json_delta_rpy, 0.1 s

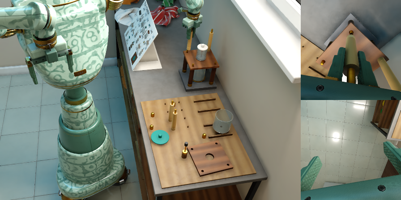R 430 -180 617, 1 0 -100, 0 100 0, 110. L 90 682 291, 0 1 -100, -15 99 1, 21. Base. Camera 1282 -358 1314, -59 39 -70, 53 85 3

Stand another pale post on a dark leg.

{"left": {"position": {"x": -1.3, "y": -0.6, "z": -0.9}, "grip": 0.09}}
